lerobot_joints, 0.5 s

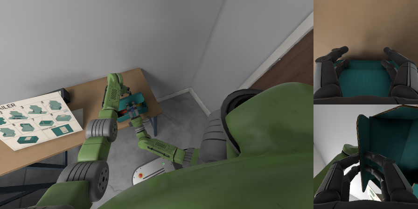R joints -40 -12 5 79 25 68 116, 508 -28 171, 91 1 42, 42 1 -91, 0, tips 18 -11 146, 18 3 144, -18 3 144, -18 -10 146. L joints -20 31 31 29 147 89 -94, 683 4 69, 31 0 -95, 2 -100 0, 84, tips 19 50 147, 18 -50 146, -18 -50 147, -18 50 147. Torso joints 743. Base. Camera 97 -29 775, 48 -21 -85, -41 -91 0
{"right_j1.pos": -40.2, "right_j2.pos": -12.2, "right_j3.pos": 5.3, "right_j4.pos": 79.1, "right_j5.pos": 24.5, "right_j6.pos": 67.5, "right_j7.pos": 115.8, "right_grip.pos": 0, "right_thumb_x.pos": 18.4, "right_thumb_y.pos": -10.7, "right_thumb_z.pos": 145.6, "right_index_x.pos": 18.4, "right_index_y.pos": 2.8, "right_index_z.pos": 144.0, "right_middle_x.pos": -18.4, "right_middle_y.pos": 2.9, "right_middle_z.pos": 144.0, "right_ring_x.pos": -18.4, "right_ring_y.pos": -10.2, "right_ring_z.pos": 146.4, "left_j1.pos": -20.3, "left_j2.pos": 31.1, "left_j3.pos": 31.1, "left_j4.pos": 29.1, "left_j5.pos": 147.5, "left_j6.pos": 88.6, "left_j7.pos": -93.8, "left_grip.pos": 66, "left_thumb_x.pos": 18.7, "left_thumb_y.pos": 50.2, "left_thumb_z.pos": 146.8, "left_index_x.pos": 18.4, "left_index_y.pos": -49.5, "left_index_z.pos": 146.5, "left_middle_x.pos": -18.4, "left_middle_y.pos": -50.0, "left_middle_z.pos": 146.6, "left_ring_x.pos": -18.4, "left_ring_y.pos": 50.0, "left_ring_z.pos": 146.7, "t1.pos": 743.4, "forward.pos": 0.0, "left.pos": 0.0, "turn_left.pos": 0.0}

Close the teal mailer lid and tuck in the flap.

{"right_j1.pos": -37.8, "right_j2.pos": -7.9, "right_j3.pos": 3.7, "right_j4.pos": 73.3, "right_j5.pos": 22.5, "right_j6.pos": 67.2, "right_j7.pos": 119.9, "right_grip.pos": 0, "right_thumb_x.pos": 18.4, "right_thumb_y.pos": 8.1, "right_thumb_z.pos": 135.3, "right_index_x.pos": 18.4, "right_index_y.pos": -21.8, "right_index_z.pos": 128.3, "right_middle_x.pos": -18.4, "right_middle_y.pos": -21.2, "right_middle_z.pos": 128.7, "right_ring_x.pos": -18.4, "right_ring_y.pos": 22.1, "right_ring_z.pos": 126.2, "left_j1.pos": -20.2, "left_j2.pos": 31.3, "left_j3.pos": 30.9, "left_j4.pos": 28.9, "left_j5.pos": 147.6, "left_j6.pos": 88.5, "left_j7.pos": -93.7, "left_grip.pos": 67, "left_thumb_x.pos": 18.7, "left_thumb_y.pos": 50.9, "left_thumb_z.pos": 146.9, "left_index_x.pos": 18.4, "left_index_y.pos": -49.7, "left_index_z.pos": 146.3, "left_middle_x.pos": -18.4, "left_middle_y.pos": -49.8, "left_middle_z.pos": 146.4, "left_ring_x.pos": -18.4, "left_ring_y.pos": 50.3, "left_ring_z.pos": 146.5, "t1.pos": 743.2, "forward.pos": -0.1, "left.pos": 0.0, "turn_left.pos": 0.0}
